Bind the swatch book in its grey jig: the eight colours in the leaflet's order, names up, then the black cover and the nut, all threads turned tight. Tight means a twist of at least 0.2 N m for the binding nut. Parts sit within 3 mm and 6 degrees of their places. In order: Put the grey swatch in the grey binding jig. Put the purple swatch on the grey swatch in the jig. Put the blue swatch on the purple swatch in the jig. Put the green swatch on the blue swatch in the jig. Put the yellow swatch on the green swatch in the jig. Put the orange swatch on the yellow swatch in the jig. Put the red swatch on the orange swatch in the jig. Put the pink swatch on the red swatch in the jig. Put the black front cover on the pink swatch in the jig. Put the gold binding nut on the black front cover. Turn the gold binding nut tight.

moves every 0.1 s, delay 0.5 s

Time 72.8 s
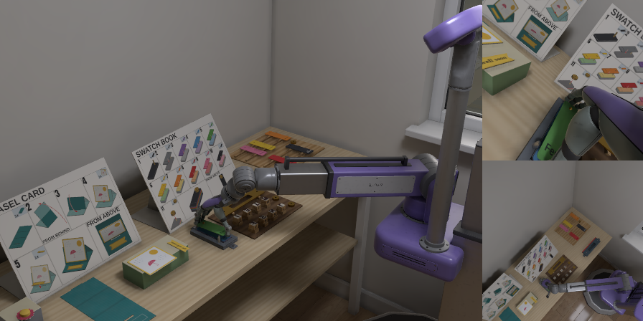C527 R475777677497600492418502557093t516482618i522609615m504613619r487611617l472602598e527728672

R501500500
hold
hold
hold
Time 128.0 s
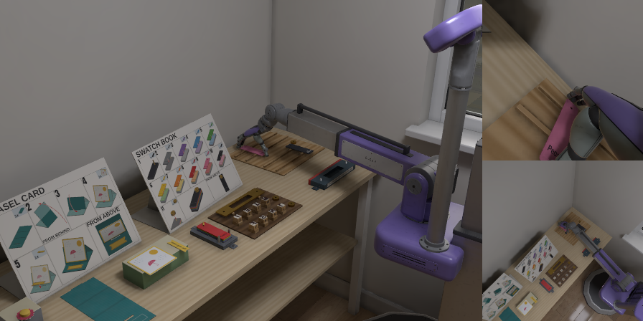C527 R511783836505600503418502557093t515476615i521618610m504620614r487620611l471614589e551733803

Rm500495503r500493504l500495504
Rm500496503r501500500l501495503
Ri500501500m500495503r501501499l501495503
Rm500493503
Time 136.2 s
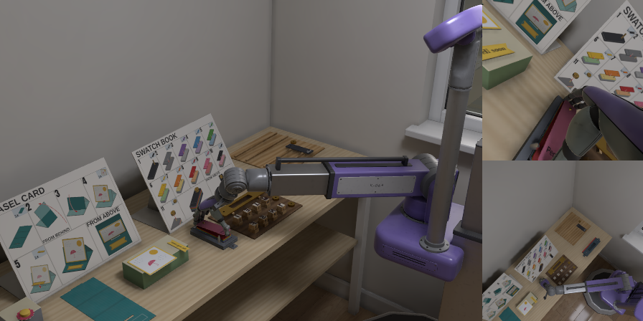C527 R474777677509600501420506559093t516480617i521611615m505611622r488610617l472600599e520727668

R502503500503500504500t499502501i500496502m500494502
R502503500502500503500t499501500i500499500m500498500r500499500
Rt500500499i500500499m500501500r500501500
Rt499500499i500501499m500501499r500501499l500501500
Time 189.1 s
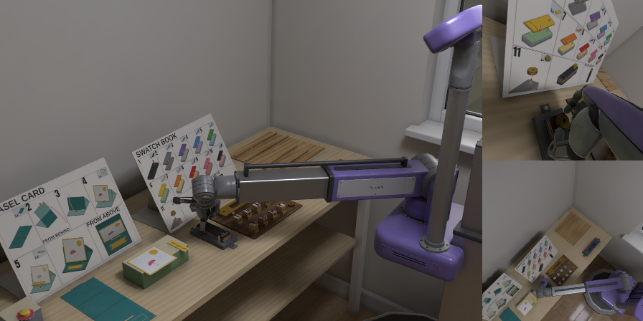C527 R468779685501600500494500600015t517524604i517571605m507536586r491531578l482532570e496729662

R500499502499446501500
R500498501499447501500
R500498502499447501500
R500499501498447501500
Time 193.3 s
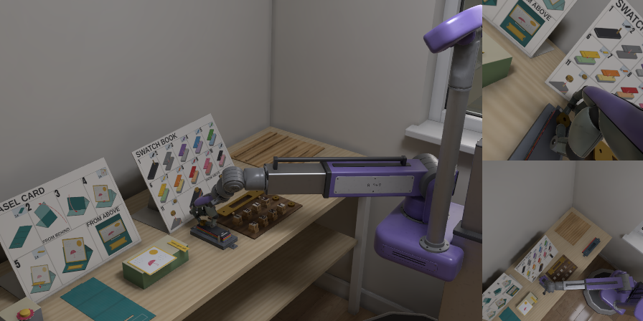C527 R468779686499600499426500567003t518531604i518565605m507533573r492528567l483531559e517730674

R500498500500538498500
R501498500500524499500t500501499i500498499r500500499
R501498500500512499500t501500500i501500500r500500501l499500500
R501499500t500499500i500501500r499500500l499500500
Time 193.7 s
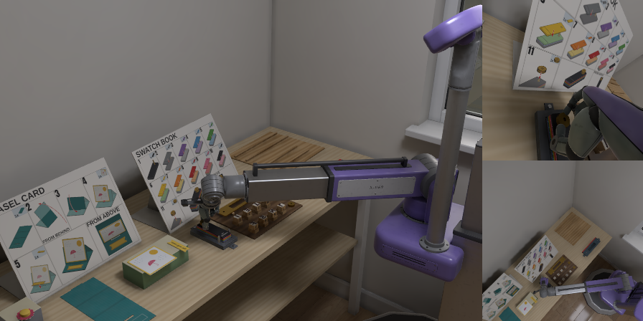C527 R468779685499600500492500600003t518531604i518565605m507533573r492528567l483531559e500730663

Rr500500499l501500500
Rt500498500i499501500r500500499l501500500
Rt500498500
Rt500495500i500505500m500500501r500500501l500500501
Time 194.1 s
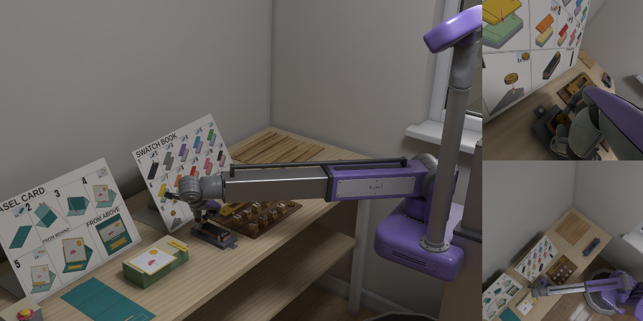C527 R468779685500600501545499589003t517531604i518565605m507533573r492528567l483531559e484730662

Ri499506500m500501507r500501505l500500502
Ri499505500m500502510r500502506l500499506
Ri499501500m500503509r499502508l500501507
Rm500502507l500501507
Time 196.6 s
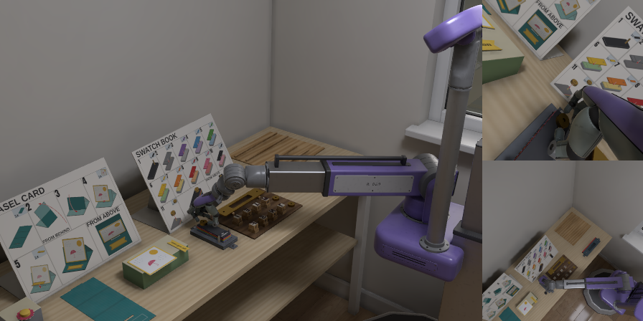C527 R468779686501600501407501538015t517524604i517572605m506536586r491531579l482532570e519729678

R500499500499446500500
R500499500499448500500
R500500500498457500500
R500500500498468499500
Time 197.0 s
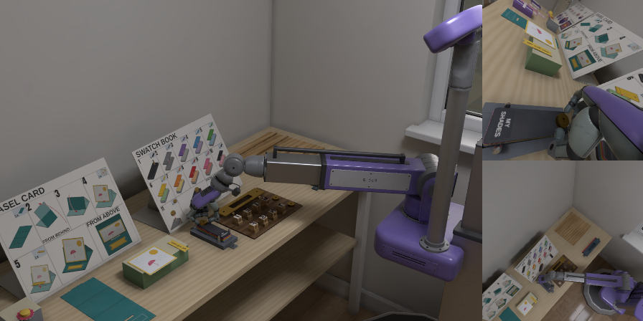C527 R468779686500600501406500465015t517524604i517572605m506536586r491531579l482532570e519729696

R500500500499481499500
hold
hold
hold
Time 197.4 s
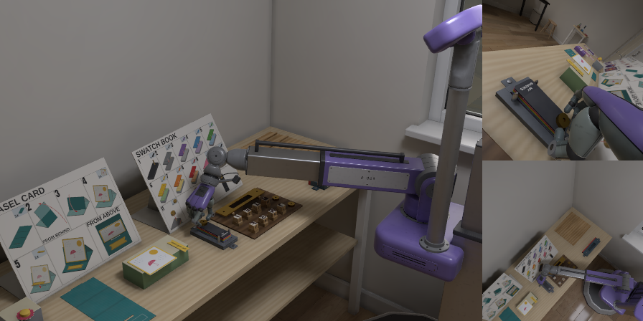C527 R467779686499600501454500411015t517524604i517572605m506536587r491531579l482532570e505729708

Rt500504500i500497500
Rt500505500i501495500
Ri500499500
hold
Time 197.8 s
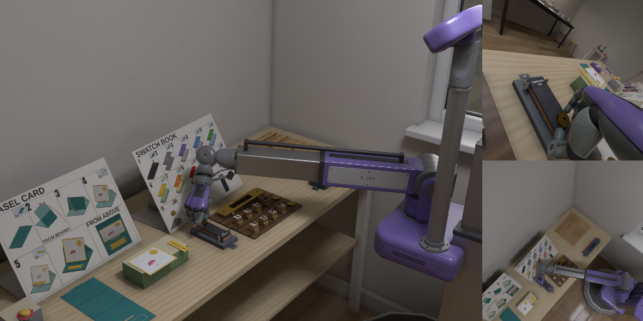C527 R467779686500600499475499403015t517524604i517572605m506536587r491531579l482532570e496730711

Rt500502500
hold
Rt500499500
Rt500499499i501496499m500500499r500500498l500500499
Rt500501499i501494498m501498496r500499496l501499497
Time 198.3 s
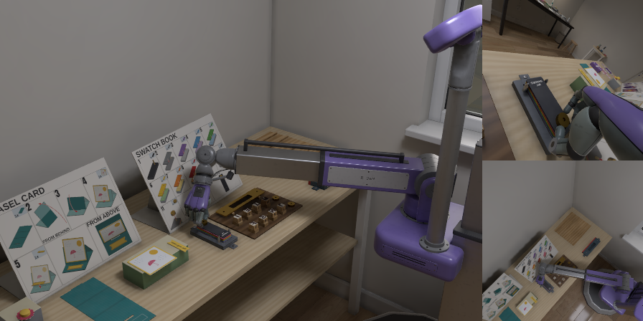C527 R467779686500600499475499403010t517528604i517571606m506536586r491531579l482532570e496730711

Rt500502499m501498496r500499496l501499496
Rt500503499m500498496r500499496l501499496
Rm500498496r500499496l501499496
Rm500498496r500499496l501500496
Rm500499496r500499496l501500497
Rm500499496r500499496l501500497
Rm500500497r500499496
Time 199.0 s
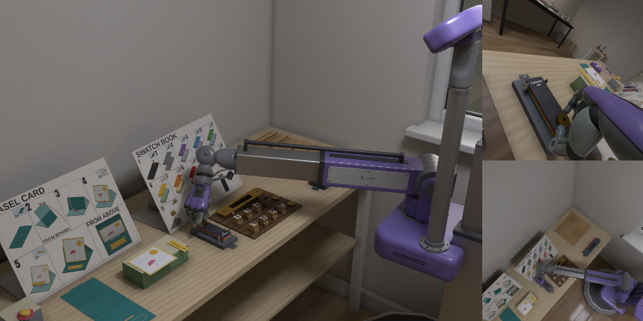C527 R467779685500600499475499403008t517529604i517570606m507534583r491531575l483531566e496730711

Rm500500497r500499496
Rm500500497r500500496l500501499
hold
Rm500501498
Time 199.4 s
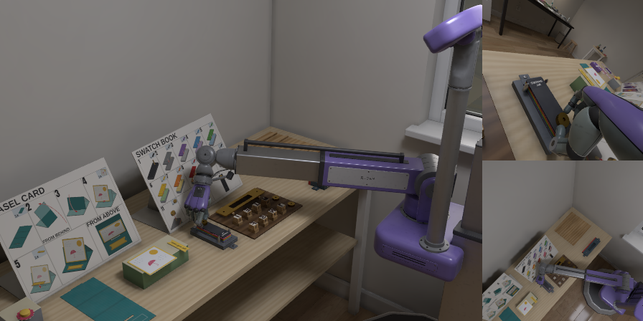C527 R467779686500600499475499403007t517529604i517570606m507532577r492529570l484531561e496730711

Rr500501497
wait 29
R502498501500506500500
R502498501500516500500
R502499501500529500500
R502499501500542500500i501495498
R502498501500550501500
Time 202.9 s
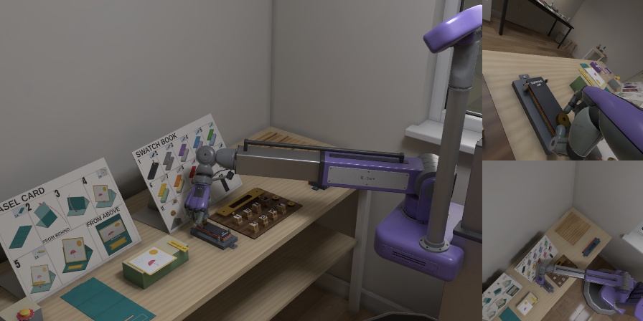C527 R467779686500600499475499403008t517529604i517570606m507533572r492530566l483531558e496730711

R503498501501553501500
R503499500501553501500t501502499i500497499
R502498499501554501500t501503499
R502498499501554501500
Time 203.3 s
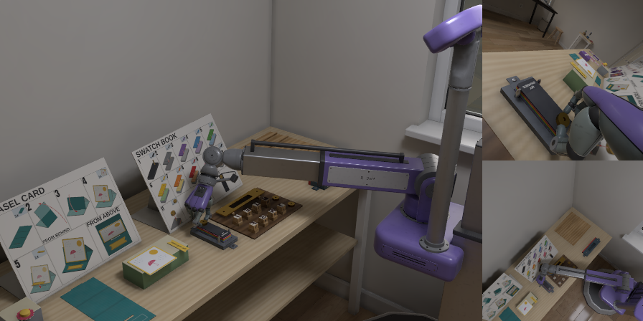C527 R467779686501600499449500414006t517530603i517569605m507533572r492530566l483531558e501730710

R502498499501554502500i500497500
R501498499501554502500
R501499499501554501500t501503499
R501499499501553500500t501504499i501496499
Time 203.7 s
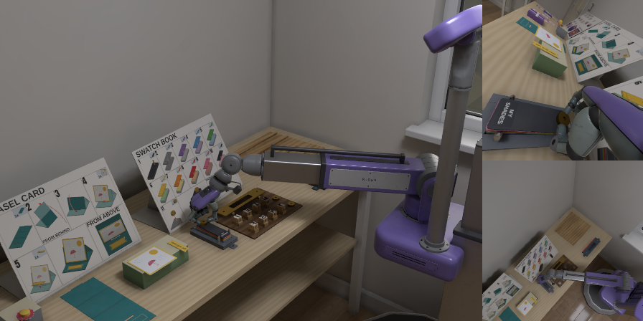C527 R468779686501600499404501471004t517531603i518566604m507533572r492530566l483531558e517730699

R501499499501553500500
R500498499501554500500
R500499499501554500500
R500499499501554499500
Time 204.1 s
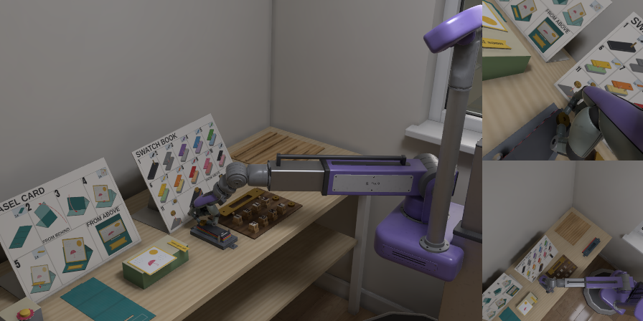C527 R468779686500600499410500544004t517531603i518566604m507533572r492530566l483531558e521730682

R500499499501555499500
R500499499501549499500
R500499500501538499500
R500499500500525499500t500502499i500498499r500500499
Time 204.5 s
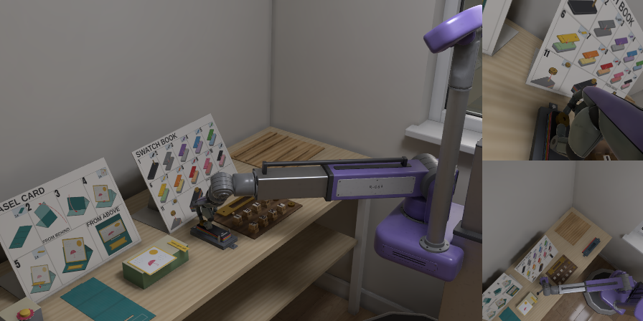C527 R468779686499600499464500593003t517531604i518565605m507533572r492530566l483531558e509730667

R500499500500512499500t501500500i500500499r500500501l499500500
Rt500499500i500501500r499500500l499500500
Rr500500499l501500500
Rt500498500i500501500r500500499l501500500
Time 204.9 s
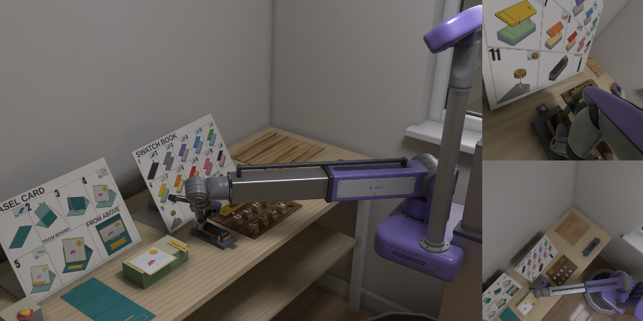C527 R468779685499600501527500596003t517531604i518565605m507533572r492530566l483531558e490730662

Rt500498500
Rt500495500i500505500m500500501r500500501l500500501
Ri499506500m500501507r500500505l500500506
Ri499504500m500502508r500501507l500500508
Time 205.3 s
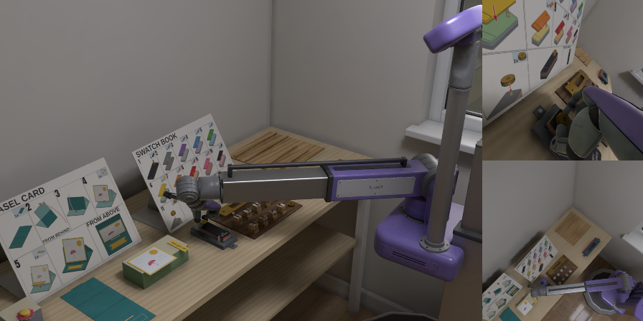C527 R468779685500600501548499588005t517530604i518567605m507533572r492529566l482531558e483730662

Ri499501501m500502508r499501507l500500505
Rm500502507r499501506l500500505
Ri500499500m500501506r500501503l500500505
Rm500501503r500501503
Rm500501502l500501502
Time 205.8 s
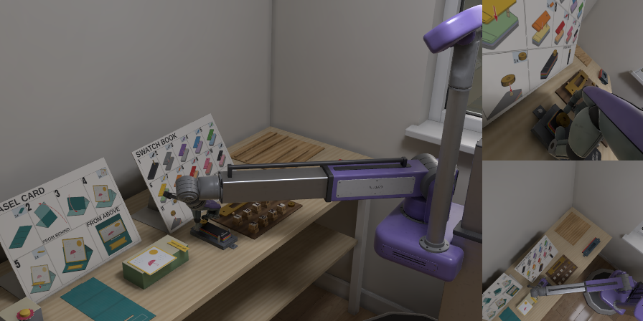C527 R468779685500600501548499588012t517525604i518571605m507533575r492529568l483531559e483730663

Rl500501502
R501498501500498500500
R501497501500490500500l500501502
R501497501499479500500l500501501
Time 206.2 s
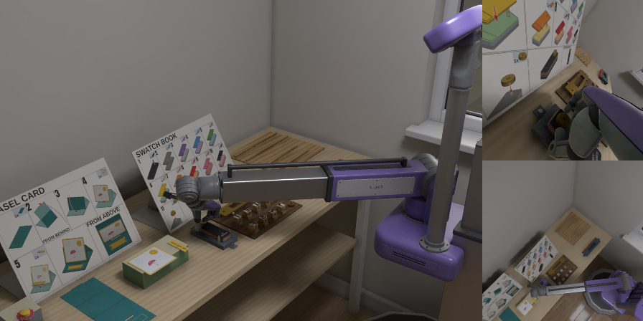C527 R468779685500600501548499588014t517525604i517572605m507536585r491531576l482531567e483730663

R502497501499464500500
R502497501500453501500
R502497501500447501500
R502498501500447501500
R501499501500447501500
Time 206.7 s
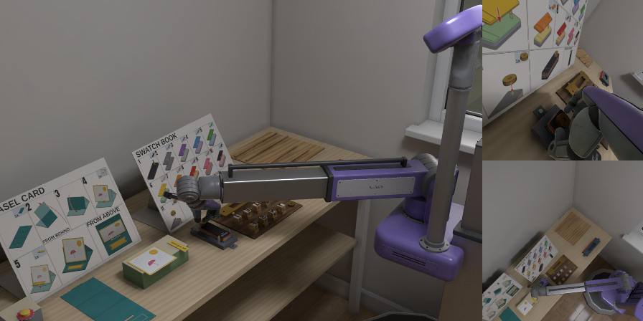C527 R468779685500600501543499590014t517525604i517572605m507536586r491531578l482532570e484730662

R501499501500447501500
R501498501500446501500
R501498501499446501500
R500499502499447502500
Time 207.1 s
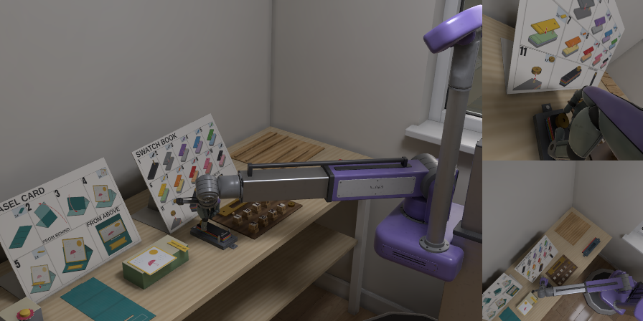C527 R468779685500600500494500600014t517525604i517572605m507536586r491531578l482532570e501729663

R500499502499446501500
R500499502499447501500
R499498501498447501500
R499498501498446501500
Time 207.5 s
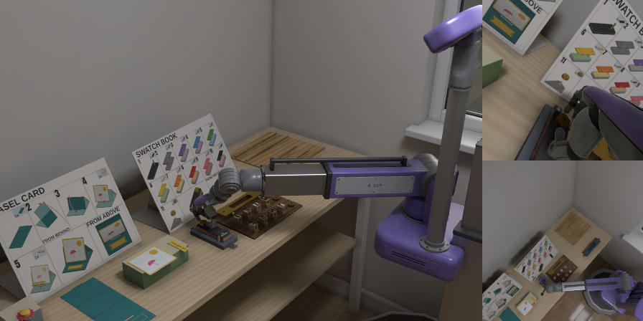C527 R468779686501600501421500562014t517524604i517572605m507536586r491531578l482532570e517729674

R499499500498446500500
R500500500498446500500
R500500500498448500500
R500500500499456500500
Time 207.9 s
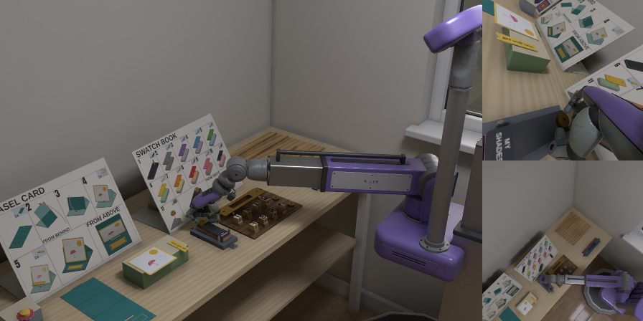C527 R468779686500600501400501492014t517524604i517572605m507536586r491531578l482532570e520729691

R500500500499468499500
R500499500499482499500
R501498501499493499500
hold
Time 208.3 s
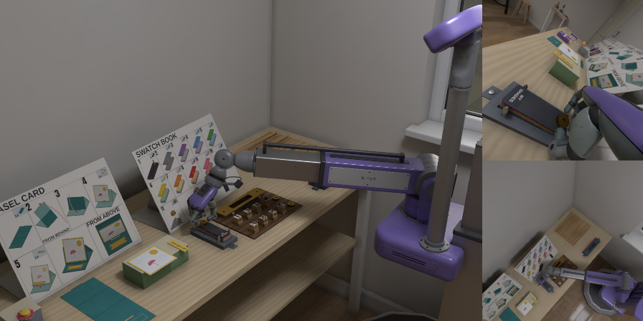C527 R467779686499600501433500426014t517524604i517572605m507536586r491531578l482532570e509730706

R501499500
hold
hold
Rt500501500i500499500
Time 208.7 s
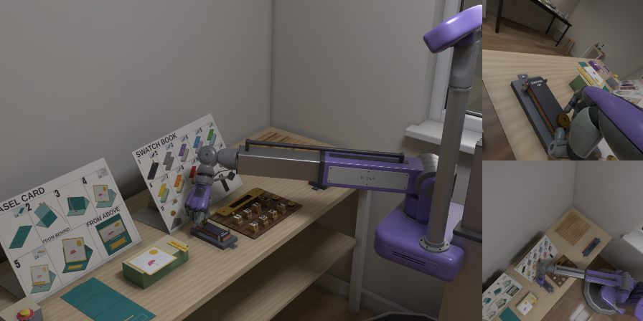C527 R467779686499600500474499404014t517524604i517572605m507536586r491531578l482532570e496730711

Rt500505500i500495500
hold
Ri500496500
Ri501495500
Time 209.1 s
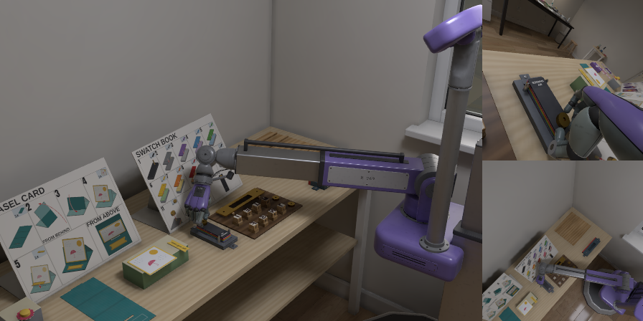C527 R467779686500600499475499403014t517524604i517571605m507536586r491531578l482532570e496730711

Rt501501500
Ri500501500
Ri500498499m500500499r500500499l501500500
R502499501500502500500t500502499i501496498m500498496r500499496l501499496
R501499501500510500500
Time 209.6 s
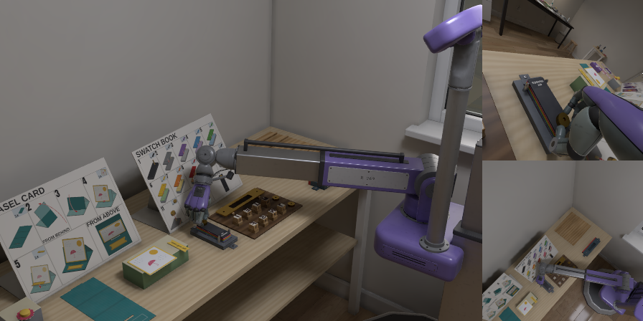C527 R467779686500600499475499403007t517529604i518566605m507536586r491531578l482532570e496730711

R501499501500522500500t500503499i501494498m500498496r500499496l502499496
R502499501500536500500m500498496r500499496l502500496
R503499501501547500500m500498496r500499496l501500496
R503499501501552501500m500499496r500499496l501499496
R502499501500553501500m500499496r500499496l500500497
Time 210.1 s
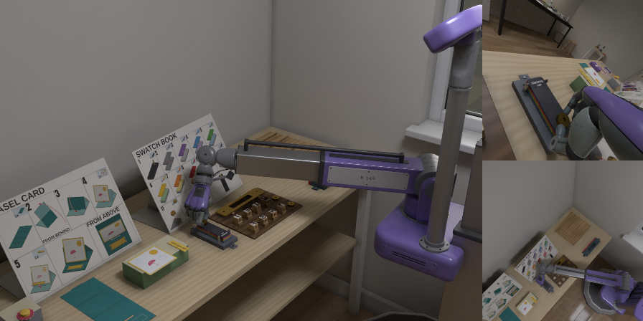C527 R467779686500600499473499404005t518530604i518565605m507535584r491531576l482532568e496730711

R502499501500553501500m500499496r500499496
R502499500501554501500m500500496r500499496l500500499
R503499500501554501500
R502499500501554501500
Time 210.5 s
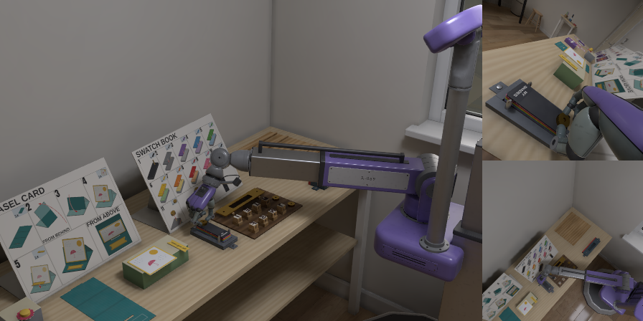C527 R467779686501600500428501431003t517530604i518564605m507533579r492530572l483531562e507730707

R502499500502554501500
R502499499502554500500
R502499499501555500500
R501499500501555500500
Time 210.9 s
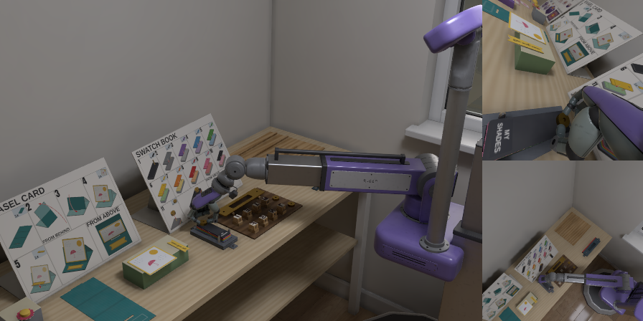C527 R468779686501600499400501498003t517531604i518564605m507532574r492529568l483531559e520730693

R501499500501554500500
R500499499501554499500
R500499499501554499500
R500499499501552499500
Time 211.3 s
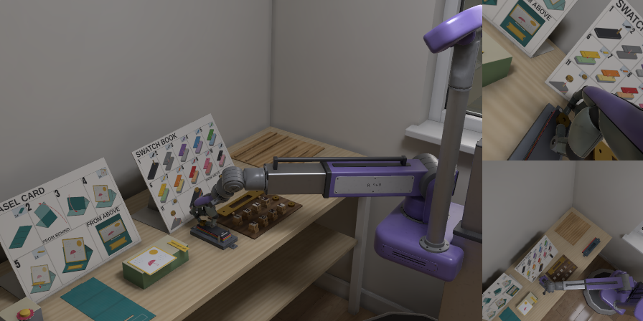C527 R468779686500600499426500567003t518531604i518564605m507533573r492528568l483531559e518730676

R500499499501543498500
R500499500500533498500i500497499m500500499
R501499500500518499500t500501500i500499500m500500499r500500499
Rt500499500i500501500m500500501r500500501
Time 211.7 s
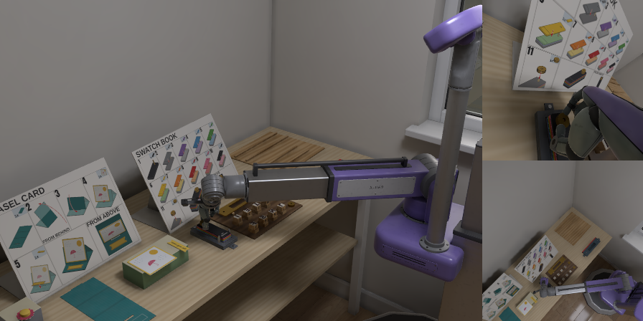C527 R468779685499600500492500600003t517530604i518564605m507533573r492528568l483531559e502730664

Rm500500501r500500499
Rt500499500i500501500r500500499
Rt500498500i500501500r500500499
Rt500496501i500503500
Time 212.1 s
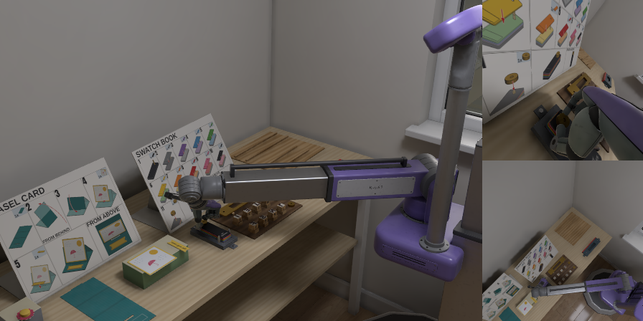C527 R468779685500600501545499589003t517530604i518565605m507533573r492528568l483531559e485730662

Rt500494500i499507500m500501504r500501503l500500502
Rt500496499m500502508r500502505l500499505
Rt500499499i498505500m500503509r499502506l499501508
Ri499501500m499502508r499502506
Ri500499500r500501503l500501504
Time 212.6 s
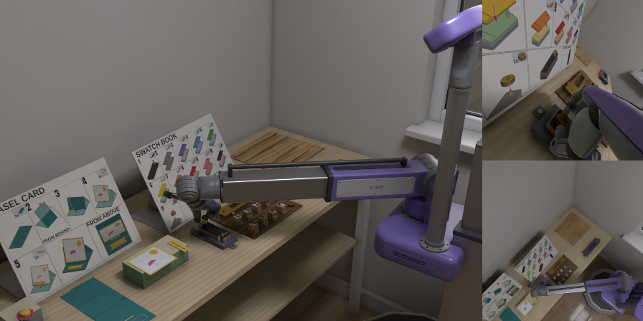C527 R468779685500600501547499588006t517528604i518566605m507533574r492528568l483531559e483730663

Ri500498500m500501503r500501502l500501502
Rm500501502l500501502
Rr500500501l500501502
Rl500501502
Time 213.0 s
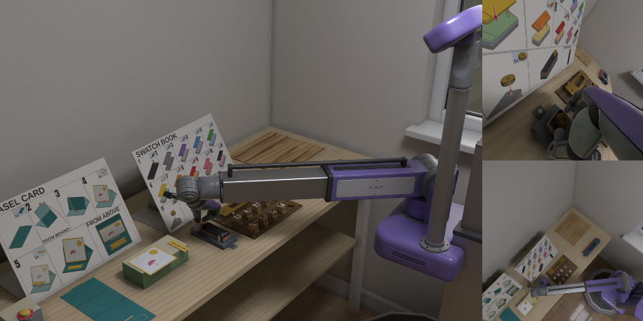C527 R468779685500600501547499588015t517524604i517573605m507535582r492530574l482531565e483730663

R501498500500495500500
R501497501500485500500
R501497501500471500500l500500501
R501497501500458500500
R502497501500450500500
R502498501500446501500
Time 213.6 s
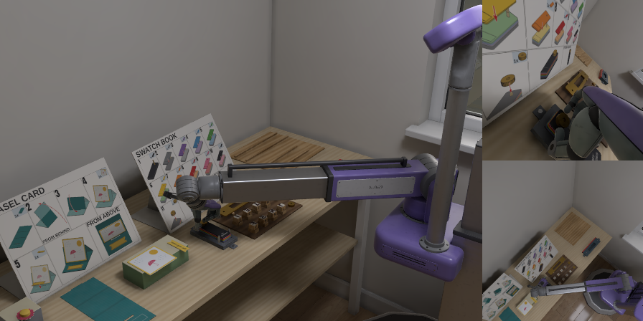C527 R468779685500600501547499588014t517524604i517572605m506536586r491531578l482532569e483730663

R502498501500446501500
R501499501500446501500
R501499501499446501500
R501499501499446501500
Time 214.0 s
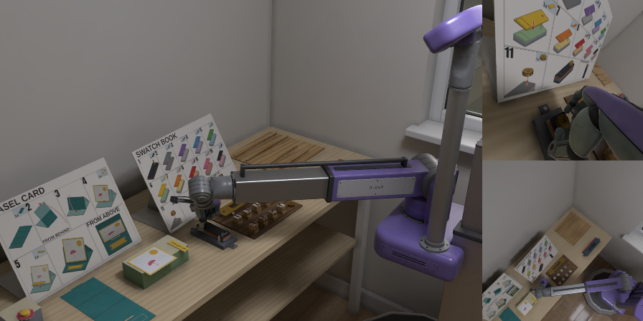C527 R468779685501600501504499600014t517524604i517572605m506536586r491531578l482532570e493730662

R501498501499447501500
R500498501499447501500
R499498502499447501500
R499499502498446501500
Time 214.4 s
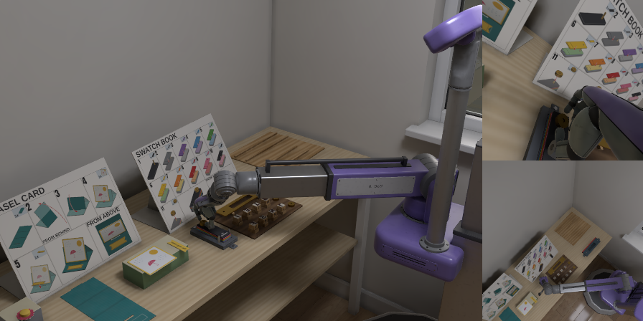C527 R468779686501600501434500575014t517524604i517572605m506536586r492531578l482532570e512730669

R500499501498446501500
R500499500498446501500
R499499500498446500500
R499499500498446500500
